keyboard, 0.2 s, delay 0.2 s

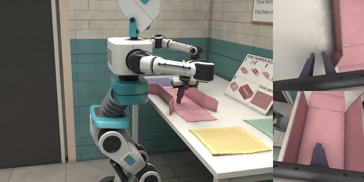R 254 518 1639, -10 90 42, 97 0 22, 0. L 383 507 1864, 0 100 0, -97 0 -23, 29. Base. Camera 536, 0 27 96, 100 -1 0

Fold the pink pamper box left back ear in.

L> a3 w4 x7
